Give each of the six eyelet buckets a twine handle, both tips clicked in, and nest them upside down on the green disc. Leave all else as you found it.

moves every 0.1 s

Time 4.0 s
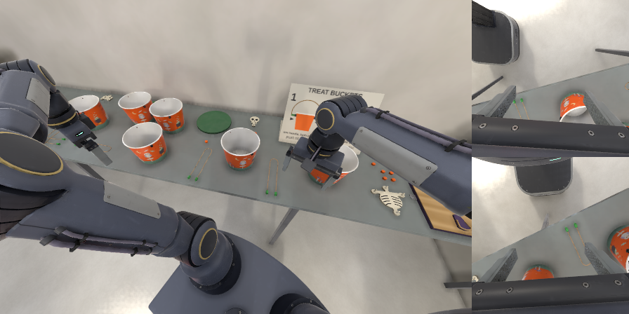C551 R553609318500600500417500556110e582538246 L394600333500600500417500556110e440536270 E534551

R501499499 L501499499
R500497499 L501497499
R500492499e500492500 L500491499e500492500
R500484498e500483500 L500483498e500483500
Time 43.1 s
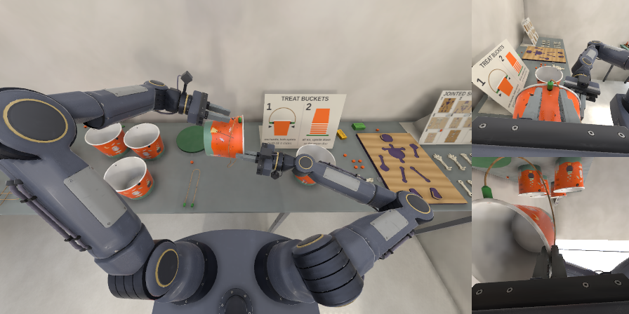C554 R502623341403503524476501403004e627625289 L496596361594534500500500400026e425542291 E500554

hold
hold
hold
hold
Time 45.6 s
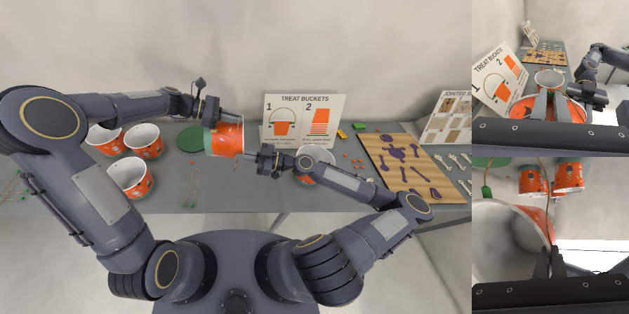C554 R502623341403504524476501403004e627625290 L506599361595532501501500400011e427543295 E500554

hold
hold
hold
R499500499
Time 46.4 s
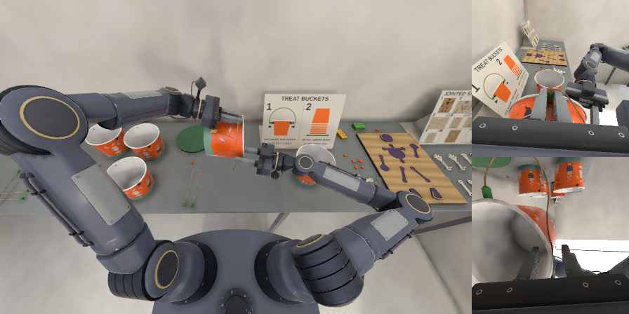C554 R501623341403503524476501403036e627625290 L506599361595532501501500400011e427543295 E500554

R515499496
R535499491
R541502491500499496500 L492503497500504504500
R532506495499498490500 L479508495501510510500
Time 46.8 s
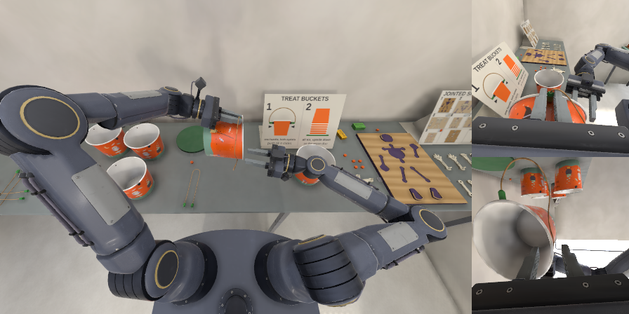C554 R512623339403505524476501403036e631626278 L505600360594534499499500400011e427543295 E500554

R522510501498498484500 L469511496501513513500
R518511504498498481500 L466512495501514514500
R517512504498498480500 L467511494502514515500
R516512504497497480500 L467511494503514515500
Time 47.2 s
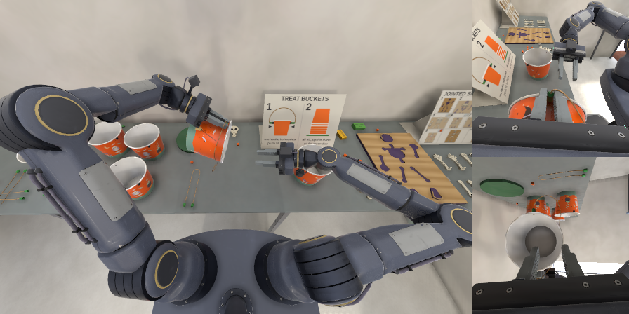C554 R521628340407530521480504402036e633607275 L492604359584551483480500402011e428544297 E500554

R516513504497497480500 L467511495504514514500
R516513505498498480500 L466511496504514514500
R517512505498498480500e488461506 L467511496505514514500
R517512505498497480500 L467511495506514514500
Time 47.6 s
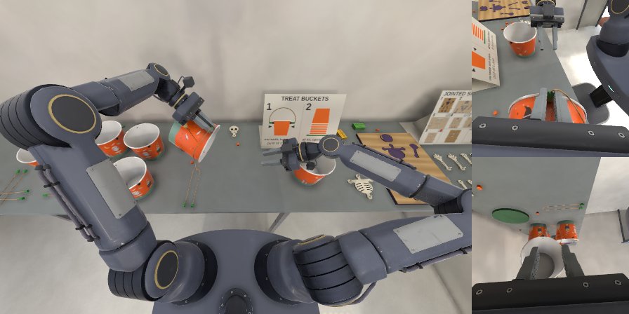C554 R528633342418555516485505401036e629589277 L479609357568568472461500408011e429545299 E500554

R518512505498497480500 L467511496507514513500
R518512505497498480500 L466510497507514513500
R519511505497498480500 L465510497508514513500
R519511505498498480500 L466510497508513512500
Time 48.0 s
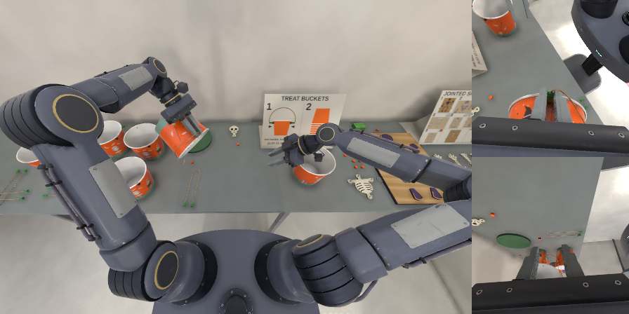C554 R536639345436576511490505401036e622575280 L465614356548582468444500417011e430545299 E500554

R519511504498497480500 L466510498509513512500
R519511504498497479500 L466510498509514512500
R519510505498498480500 L467509499510514511500
R520510505498498480500 L466509499511514511500
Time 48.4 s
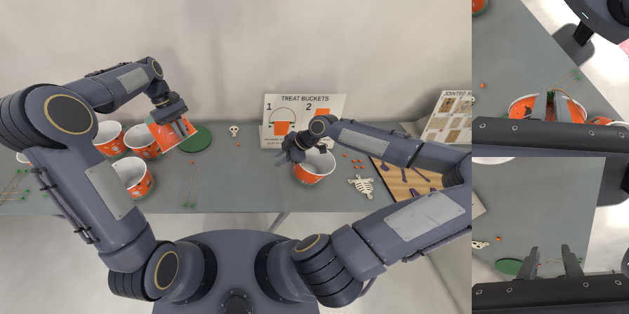C554 R544643347460591506495504400036e614566285 L451618356528592472429500430011e429544297 E500554

R520509504497498480500 L466509499512513510500
R519509504497498479500 L467509500512513509500
R520509505498497479500e483496520 L467509500512514509500
R520508505498497480500 L467508500512514509500
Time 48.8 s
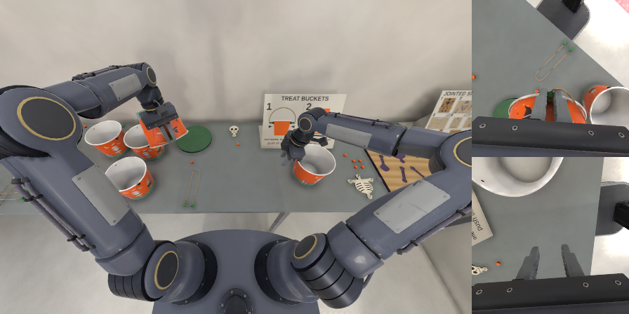C554 R552647350487599502499501400036e607562292 L438622356511598484417500445011e427541291 E500554

R515505504499498486500 L468508500513513508500
R506502501 L468508501513513507500
R501500499500500498500 L469507501513514506500
L468507501514514506500
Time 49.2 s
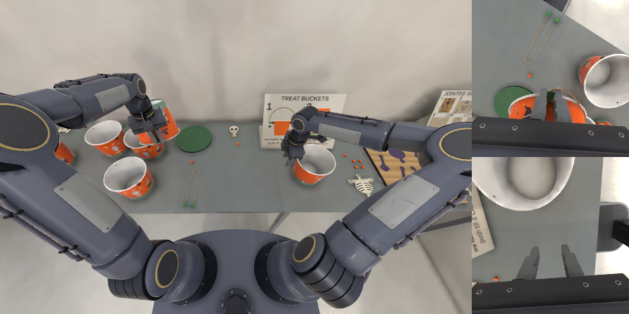C554 R556649351500600500501500400036e604561295 L427625357501600498408500460011e424538283 E500554

L469507501515514505500
L470507501514513504500
L470507501514513503500
L470507501515513503500
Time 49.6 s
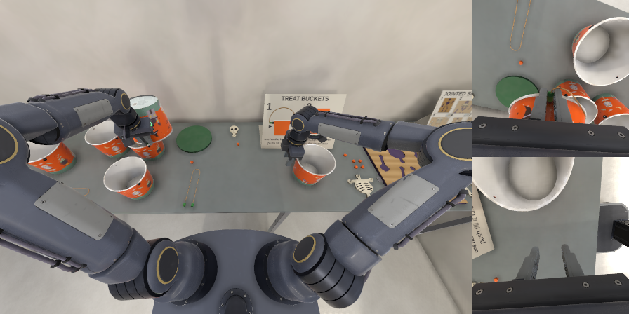C554 R556649351500600500501500400036e604561296 L412629358496598521402500481011e421537275 E500554

L471506501515513502500
L472506501515514501500
L479504501511510501500
L489502500
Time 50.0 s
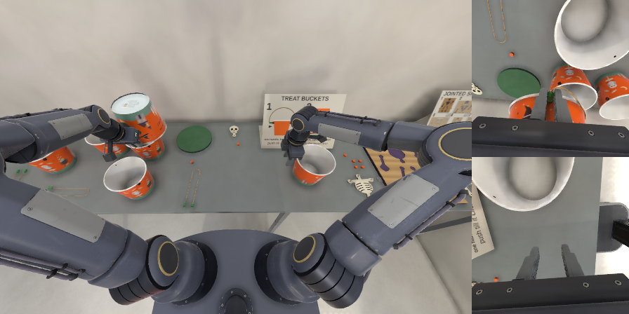C554 R556649351500600500501500400036e604561296 L402632358499592538400500498011e417537270 E500554

hold
L501499499
hold
hold
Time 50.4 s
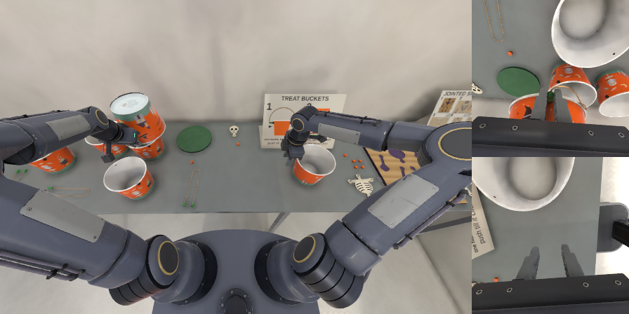C554 R556649351500600500501500400036e604561296 L401632359499591540400500499011e417537270 E500554

hold
L501499498
hold
hold
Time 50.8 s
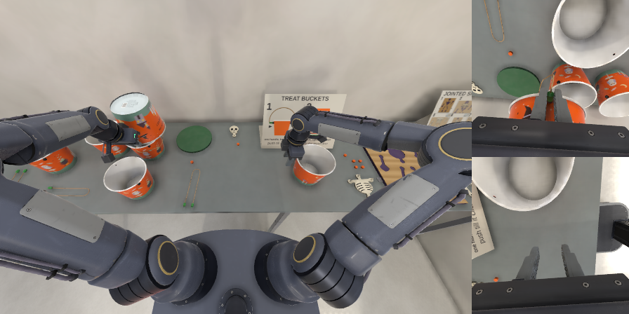C554 R556649351500600500501500400036e604561296 L401632358500591540400500499011e418537270 E500554

hold
hold
hold
hold
